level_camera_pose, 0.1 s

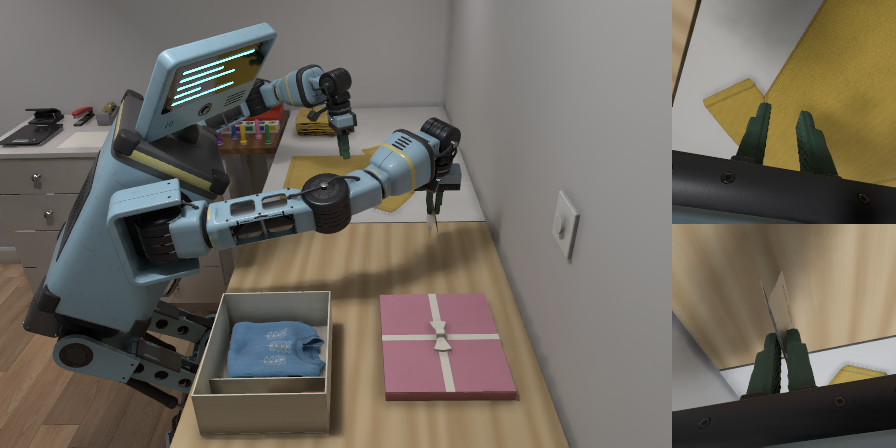R 214 666 1221, 1 98 20, -100 0 5, 8. L -1 641 1533, 9 99 -8, -27 10 96, 26. Base. Camera 1581, -2 50 87, 100 4 0
R553667555501598520400500505008 L500660633509599492473510596026 B500500500

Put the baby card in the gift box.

R551664548502598520401500512006
